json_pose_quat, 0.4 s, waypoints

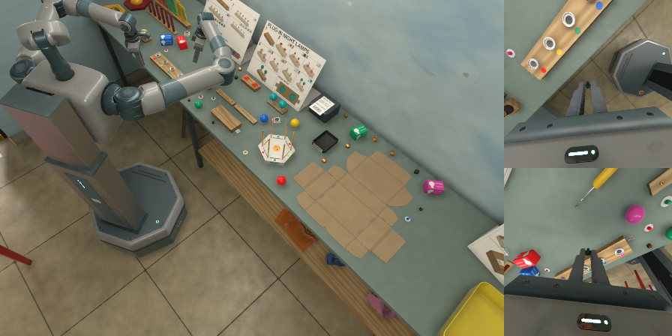R 671 -219 111, -7 32 -94, -98 -22 0, 15. L 546 51 95, 0 0 -100, -91 -42 0, 15. Base. Camera -629 -972 1364, 50 16 -85, 32 -95 1
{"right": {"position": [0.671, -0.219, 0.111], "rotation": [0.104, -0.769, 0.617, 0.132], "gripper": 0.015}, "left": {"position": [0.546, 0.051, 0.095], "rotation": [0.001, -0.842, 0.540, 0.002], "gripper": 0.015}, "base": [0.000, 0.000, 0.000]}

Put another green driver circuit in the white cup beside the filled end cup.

{"right": {"position": [0.693, -0.084, 0.099], "rotation": [0.083, -0.860, 0.481, 0.148], "gripper": 0.000}, "left": {"position": [0.547, 0.051, 0.095], "gripper": 0.000}}
